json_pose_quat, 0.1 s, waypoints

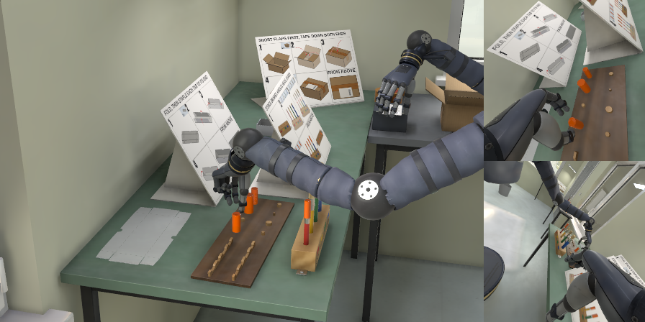R 370 -301 1023, 6 20 -98, 28 94 20, 96, tips 15 -12 123, 21 106 124, 4 106 125, -13 107 122, -28 104 102. L 693 143 886, -1 0 -100, -70 71 1, 34, tips 15 -22 124, 24 -72 125, 6 -71 125, -9 -40 66, -21 -39 60. Base. Camera 175 1544 1618, 31 -87 -38, -94 -34 0
{"right": {"position": [0.370, -0.301, 1.023], "rotation": [0.017, 0.142, 0.984, 0.102], "gripper": 0.096, "thumb": [0.015, -0.012, 0.123], "index": [0.021, 0.106, 0.124], "middle": [0.004, 0.106, 0.125], "ring": [-0.013, 0.107, 0.122], "little": [-0.028, 0.104, 0.102]}, "left": {"position": [0.693, 0.143, 0.886], "rotation": [0.006, 0.381, -0.924, -0.003], "gripper": 0.034, "thumb": [0.015, -0.022, 0.124], "index": [0.024, -0.072, 0.125], "middle": [0.006, -0.071, 0.125], "ring": [-0.009, -0.040, 0.066], "little": [-0.021, -0.039, 0.060]}, "base": [0.000, 0.000, 0.000]}

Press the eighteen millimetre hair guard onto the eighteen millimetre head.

{"right": {"position": [0.370, -0.300, 1.023], "rotation": [0.017, 0.146, 0.984, 0.103]}, "left": {"position": [0.695, 0.143, 0.876], "rotation": [0.001, 0.383, -0.924, 0.001], "ring": [-0.009, -0.041, 0.066]}}
